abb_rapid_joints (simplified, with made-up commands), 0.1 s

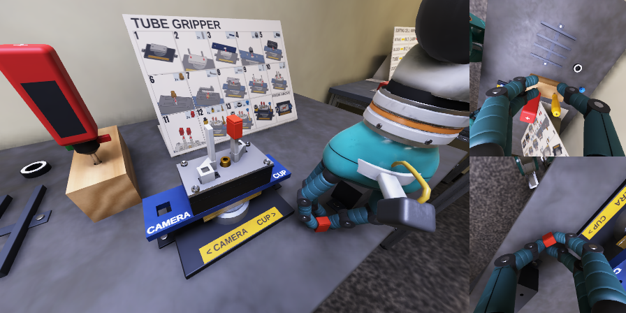R joints 61 55 -67 127 68 -84 13, 324 -133 22, 3 8 -100, 34 94 8, 5, tips 0 -12 145, 12 16 147, -12 4 145. L joints 125 100 -103 124 -66 88 95, 327 332 277, 0 -1 -100, 64 77 -1, 28, tips 0 23 146, 12 -22 147, -12 -22 146. Torso joints 486. Base. Head 0 38. Camera 195 0 236, 79 0 -61, 0 -100 0
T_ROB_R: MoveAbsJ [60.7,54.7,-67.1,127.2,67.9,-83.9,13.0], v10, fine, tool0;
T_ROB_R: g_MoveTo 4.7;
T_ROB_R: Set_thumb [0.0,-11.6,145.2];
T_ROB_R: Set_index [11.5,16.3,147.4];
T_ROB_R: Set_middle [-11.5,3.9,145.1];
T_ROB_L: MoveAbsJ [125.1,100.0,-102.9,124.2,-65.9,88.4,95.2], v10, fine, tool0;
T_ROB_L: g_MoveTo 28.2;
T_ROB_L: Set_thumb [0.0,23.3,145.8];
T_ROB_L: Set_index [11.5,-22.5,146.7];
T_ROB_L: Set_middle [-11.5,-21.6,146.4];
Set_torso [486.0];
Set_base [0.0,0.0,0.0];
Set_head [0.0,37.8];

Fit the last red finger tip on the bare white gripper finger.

T_ROB_R: MoveAbsJ [60.8,54.8,-67.0,127.2,68.0,-84.0,13.0], v10, fine, tool0;
T_ROB_R: g_MoveTo 0.0;
T_ROB_R: Set_thumb [0.0,-4.0,142.6];
T_ROB_R: Set_index [11.5,4.3,143.4];
T_ROB_R: Set_middle [-11.5,1.8,144.1];
T_ROB_L: g_MoveTo 28.4;
T_ROB_L: Set_thumb [0.0,23.0,144.9];
T_ROB_L: Set_index [11.5,-22.6,146.7];
T_ROB_L: Set_middle [-11.5,-21.9,146.5];
Set_base [0.1,-0.2,0.0];
Set_head [0.1,37.8];
